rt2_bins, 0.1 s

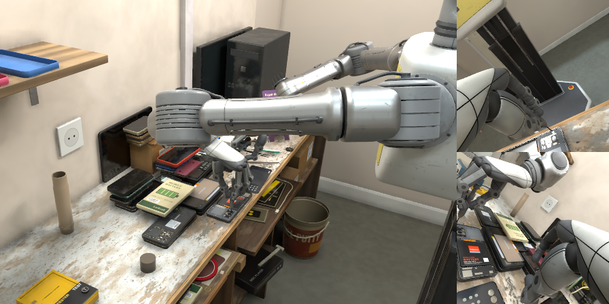R 529 -111 87, 29 30 -91, 64 64 42, 12, tips 16 31 122, 18 71 124, 7 47 80, -11 44 71. L 469 84 83, -13 3 -99, 99 11 -13, 0, tips 17 -43 133, 26 -59 136, 6 -60 136, -11 -72 132. Camera 80 967 710, 37 -81 -46, -90 -44 5

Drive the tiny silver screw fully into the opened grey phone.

0 128 128 128 128 128 128 226 128 128 128 128 128 128 128 128 128 128 128 128 128 128 127 128 128 128 255 128 128 128 128 128 128 128 128 128 128 128 128
